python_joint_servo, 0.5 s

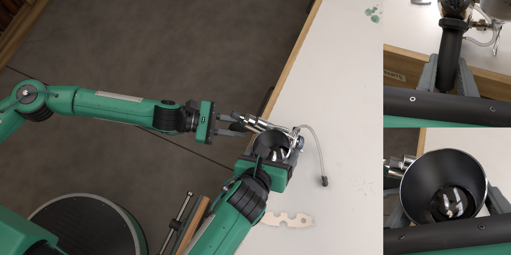R joints 4 145 -26 110 -24 10 -38, 566 -572 1042, 79 -8 -61, 13 -95 29, 86. L joints 88 -22 -95 52 -125 2 31, 621 -466 930, 30 -95 -12, -95 -29 -9, 25. Torso joints 445. Camera 296 -565 1926, 26 21 -94, 44 -89 -8
right.servo_j([0.065, 2.526, -0.451, 1.919, -0.412, 0.177, -0.659])
right.gripper.move(0.086)
left.servo_j([1.528, -0.384, -1.665, 0.900, -2.183, 0.034, 0.536])
left.gripper.move(0.025)
torso.move(0.445)

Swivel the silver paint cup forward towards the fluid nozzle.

right.servo_j([0.071, 2.510, -0.447, 1.908, -0.408, 0.197, -0.658])
right.gripper.move(0.082)
left.servo_j([1.531, -0.384, -1.668, 0.901, -2.184, 0.033, 0.535])
left.gripper.move(0.000)
